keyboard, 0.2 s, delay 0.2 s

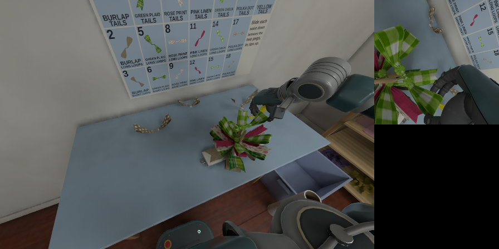R 288 347 350, 36 93 9, -54 13 83, 34, tips 15 20 124, 24 70 126, 6 69 126, -10 43 56, -22 42 51. Base. Head -17 49. Camera 1407, 0 75 66, 100 0 0

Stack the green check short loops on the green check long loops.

> f21 x15
